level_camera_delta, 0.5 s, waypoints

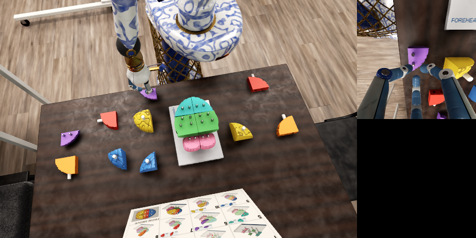R -168 742 451, 1 100 -1, -34 0 -94, 20, tips 0 -18 146, 15 9 147, -16 9 147. Base. Camera 1566, -3 92 38, 100 3 0

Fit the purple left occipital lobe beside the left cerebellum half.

R496504504501500501499t500501500i500500500m500500500 B500500500
